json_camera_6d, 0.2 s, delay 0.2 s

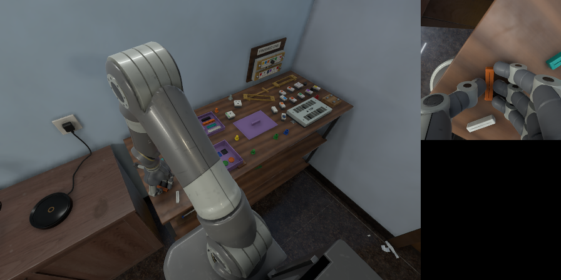R -227 218 890, 0 65 76, 36 -71 60, 9, tips 0 -19 175, 30 12 178, 0 13 178, -30 13 178. Base. Camera 843, 0 -65 -76
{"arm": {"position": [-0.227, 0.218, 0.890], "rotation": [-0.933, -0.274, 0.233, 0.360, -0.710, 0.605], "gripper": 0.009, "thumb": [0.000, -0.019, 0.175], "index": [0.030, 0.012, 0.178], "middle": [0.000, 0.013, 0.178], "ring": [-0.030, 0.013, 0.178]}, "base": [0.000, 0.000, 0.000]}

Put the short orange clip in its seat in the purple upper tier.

{"arm": {"position": [-0.226, 0.212, 0.884], "rotation": [-0.936, -0.267, 0.229, 0.352, -0.714, 0.606], "gripper": 0.000, "thumb": [0.000, -0.010, 0.172], "index": [0.030, 0.008, 0.176], "middle": [0.000, 0.009, 0.176], "ring": [-0.030, 0.010, 0.176]}, "base": [0.000, 0.000, 0.000]}
